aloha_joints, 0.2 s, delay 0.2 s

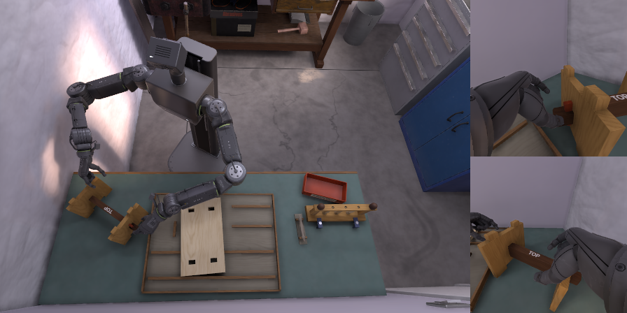R joints 78 51 -69 107 65 -51 69, 589 -109 218, 9 58 -81, 99 0 11, 34, tips 12 7 105, 13 72 106, 6 36 62, -8 33 55, -18 33 50. L joints 78 48 -83 90 58 -29 72, 668 139 151, 23 -61 -76, -97 -10 -22, 35, tips 13 -6 105, 13 -71 105, 5 -37 62, -9 -33 56, -18 -33 50. Torso joints 639. Base. Camera 677 560 1306, -40 -16 -90, -46 89 5
[1.356, 0.841, -1.449, 1.572, 1.009, -0.501, 1.252, 0.43, 0.013, -0.006, 0.105, 0.013, -0.071, 0.105, 0.005, -0.037, 0.062, -0.009, -0.033, 0.056, -0.018, -0.033, 0.050, 1.354, 0.889, -1.209, 1.863, 1.138, -0.898, 1.202, 0.43, 0.012, 0.007, 0.105, 0.013, 0.072, 0.106, 0.006, 0.036, 0.062, -0.008, 0.033, 0.055, -0.018, 0.033, 0.050, 0.639, 0.000, 0.000, 0.000]

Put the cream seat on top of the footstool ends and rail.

[1.355, 0.845, -1.449, 1.576, 1.010, -0.500, 1.252, 0.43, 0.013, -0.007, 0.105, 0.013, -0.071, 0.105, 0.005, -0.037, 0.062, -0.009, -0.034, 0.055, -0.017, -0.033, 0.050, 1.355, 0.888, -1.209, 1.867, 1.134, -0.901, 1.207, 0.42, 0.012, 0.007, 0.105, 0.012, 0.072, 0.106, 0.006, 0.036, 0.062, -0.008, 0.033, 0.055, -0.018, 0.033, 0.050, 0.639, -0.037, 0.066, -0.015]
